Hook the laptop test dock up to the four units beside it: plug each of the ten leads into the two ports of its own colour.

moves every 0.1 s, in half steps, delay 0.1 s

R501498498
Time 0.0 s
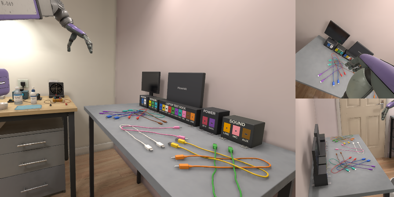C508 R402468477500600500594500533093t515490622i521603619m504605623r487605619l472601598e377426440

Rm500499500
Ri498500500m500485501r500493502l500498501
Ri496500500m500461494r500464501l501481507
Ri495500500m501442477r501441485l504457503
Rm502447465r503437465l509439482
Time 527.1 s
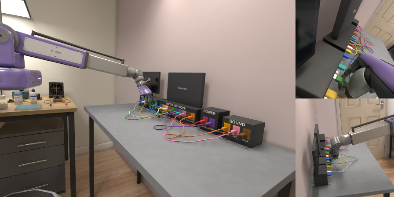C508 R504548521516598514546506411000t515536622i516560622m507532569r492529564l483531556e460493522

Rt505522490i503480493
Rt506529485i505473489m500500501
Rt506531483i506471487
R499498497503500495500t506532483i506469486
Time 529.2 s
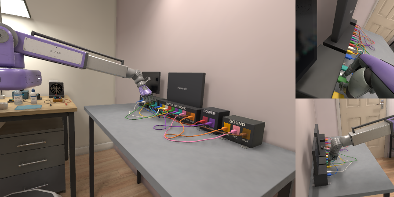C508 R507547523525595519542507409000t512539621i516561622m507532570r492529564l483531556e460495523

R497500498t506519492i504479493
R492500495t504518493i503481494
R488500493t503516493i502482494
Rt502516494i501483495
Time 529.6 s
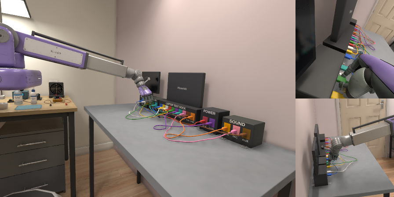C508 R506548522526595519542507410000t514538622i517562622m507532569r492529564l483531556e459494522

Rt502516494i502484496
Rt501515494
hold
Ri502486496
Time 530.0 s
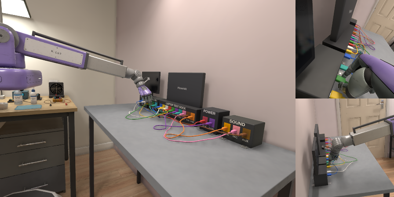C508 R506548522526595519542507410000t514537622i516561622m507532569r492529564l483531556e458494521

Rt500508497i501493498r500500499
R496498495t500501500i500501500r500500501l500500501
Rt500499500r499500500l499500500
R498500496i500501500r500500499l500500499
R499500497t500500499r500500499l501500500
R501498498t500499499i500501500l501500500
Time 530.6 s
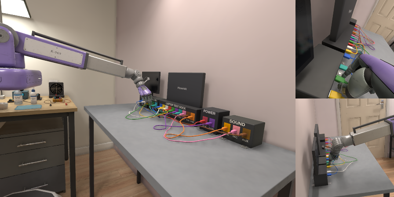C508 R506548522526595519542507410000t514535623i516563622m507532569r492529565l482531556e458495521

R495486497t500495500i499505501m500500501r500500501l500500501
R488466493t500492500i499506501m500500503r499501505l500499505
R467452482t500495500i499504500m500502511r499501506l500500510
R440446467501500503500i500501500m500501508l500500506
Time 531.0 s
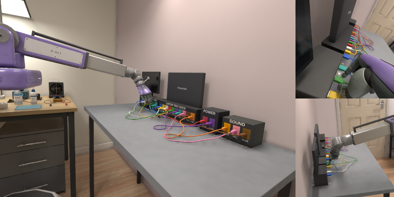C508 R505545522526595519542507410003t514531622i515566623m507532570r492529566l483531557e457492521

R422450458500500504500t501498500i500501500m499503511r500500506l500501508
R424456455497500505500t501495500i500504500m499502507r500500505
R437464461496500507500t501492500i500507500m499502507r500500505l500501506
R453474470t500490500i500510500m500501503r500501503l500502504
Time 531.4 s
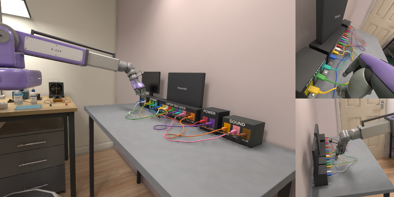C508 R492535515524595518542507410009t515527622i515569623m506535583r492530574l482531566e445483514

R469484481497500505500t500490500i500509500m500501502l500501502
Rr500501501l500501502
R498496496
hold
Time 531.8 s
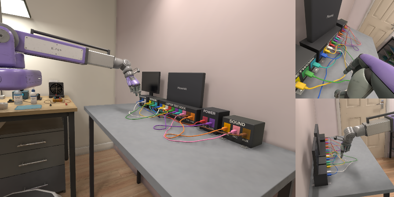C508 R485532510521596516542506409026t515516622i515579623m506536586r492531578l482532570e440480511

hold
hold
hold
hold
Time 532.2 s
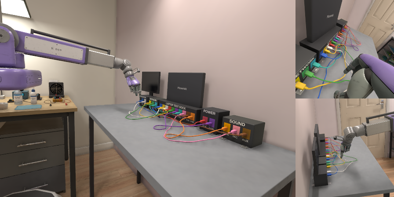C508 R485532511520597516542506409028t515515622i515579623m506536586r492531578l482532570e440480511

hold
hold
hold
hold
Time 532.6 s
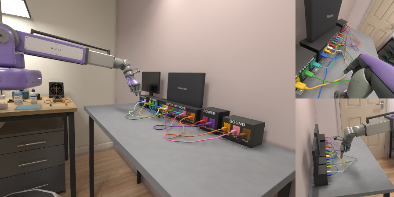C508 R485532511520597516542506409028t515515622i515579623m506536586r492531578l482532570e440480511

done
